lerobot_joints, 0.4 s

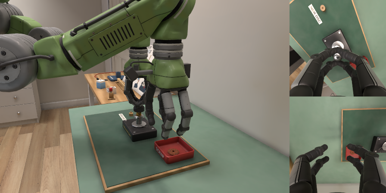R joints 14 -7 57 67 111 158 7, 491 -301 164, 0 0 -100, -1 100 0, 50, tips 18 -33 146, 18 33 146, -18 33 147, -18 -33 146. L joints -30 15 38 55 128 138 -53, 518 -51 130, 0 0 -100, 87 -50 0, 0, tips 19 4 146, 18 -5 147, -18 -3 145, -18 4 145. Torso joints 733. Base. Camera 296 -670 369, 35 88 -32, 93 -37 0
{"right_j1.pos": 13.8, "right_j2.pos": -7.0, "right_j3.pos": 57.1, "right_j4.pos": 66.6, "right_j5.pos": 111.1, "right_j6.pos": 157.9, "right_j7.pos": 6.7, "right_grip.pos": 39, "right_thumb_x.pos": 18.1, "right_thumb_y.pos": -33.1, "right_thumb_z.pos": 146.5, "right_index_x.pos": 18.4, "right_index_y.pos": 32.7, "right_index_z.pos": 146.5, "right_middle_x.pos": -18.4, "right_middle_y.pos": 33.0, "right_middle_z.pos": 146.6, "right_ring_x.pos": -18.4, "right_ring_y.pos": -32.7, "right_ring_z.pos": 146.4, "left_j1.pos": -29.6, "left_j2.pos": 15.1, "left_j3.pos": 38.0, "left_j4.pos": 54.6, "left_j5.pos": 127.6, "left_j6.pos": 137.8, "left_j7.pos": -52.5, "left_grip.pos": 0, "left_thumb_x.pos": 19.1, "left_thumb_y.pos": 3.8, "left_thumb_z.pos": 145.8, "left_index_x.pos": 18.4, "left_index_y.pos": -5.3, "left_index_z.pos": 146.7, "left_middle_x.pos": -18.4, "left_middle_y.pos": -3.4, "left_middle_z.pos": 145.2, "left_ring_x.pos": -18.4, "left_ring_y.pos": 4.2, "left_ring_z.pos": 144.6, "t1.pos": 732.9, "forward.pos": 0.0, "left.pos": 0.0, "turn_left.pos": 0.0}

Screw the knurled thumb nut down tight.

{"right_j1.pos": 13.8, "right_j2.pos": -7.0, "right_j3.pos": 57.1, "right_j4.pos": 66.6, "right_j5.pos": 111.1, "right_j6.pos": 157.9, "right_j7.pos": 6.7, "right_grip.pos": 39, "right_thumb_x.pos": 18.1, "right_thumb_y.pos": -32.5, "right_thumb_z.pos": 146.4, "right_index_x.pos": 18.4, "right_index_y.pos": 32.2, "right_index_z.pos": 146.4, "right_middle_x.pos": -18.4, "right_middle_y.pos": 32.5, "right_middle_z.pos": 146.5, "right_ring_x.pos": -18.4, "right_ring_y.pos": -32.3, "right_ring_z.pos": 146.3, "left_j1.pos": -29.5, "left_j2.pos": 12.1, "left_j3.pos": 45.5, "left_j4.pos": 48.2, "left_j5.pos": 130.6, "left_j6.pos": 133.7, "left_j7.pos": -99.2, "left_grip.pos": 0, "left_thumb_x.pos": 18.8, "left_thumb_y.pos": -23.1, "left_thumb_z.pos": 128.2, "left_index_x.pos": 18.4, "left_index_y.pos": 32.7, "left_index_z.pos": 117.8, "left_middle_x.pos": -18.4, "left_middle_y.pos": 31.1, "left_middle_z.pos": 119.8, "left_ring_x.pos": -18.4, "left_ring_y.pos": -29.5, "left_ring_z.pos": 119.9, "t1.pos": 732.9, "forward.pos": -0.1, "left.pos": 0.1, "turn_left.pos": 0.0}
